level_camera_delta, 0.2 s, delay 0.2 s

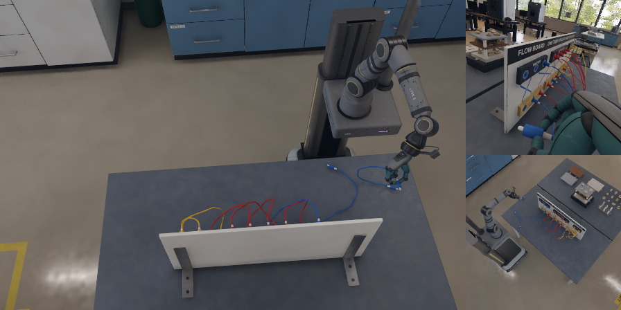R 512 1307 708, 12 84 -52, -98 4 -17, 4, tips 14 25 91, 15 45 93, 5 38 54. Base. Camera 1574, -3 84 54, 100 3 0

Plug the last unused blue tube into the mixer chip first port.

R430594465492513502496t502517491i504483488m500500500 B500500500
